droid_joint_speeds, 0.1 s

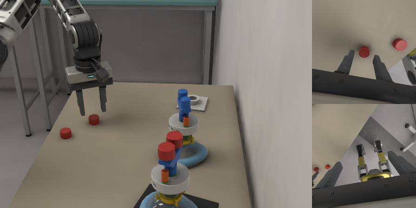R joints 139 9 -97 82 -42 98 -107, 341 19 275, 0 0 -100, 0 -100 0, 110. L joints 44 129 -50 138 109 -71 -10, 208 410 45, 0 1 -100, -43 -90 -1, 46. Torso joints 303. Base. Camera 1017 -137 604, -62 60 -50, 70 71 -1

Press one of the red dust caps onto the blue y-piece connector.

[0.00, 0.00, 0.00, 0.01, 0.00, 0.00, 0.00, 0.00, -0.11, -0.10, -0.20, 0.03, -0.25, 0.22, 0.10, 0.58, 0.000, 0.000, 0.000, 0.00]
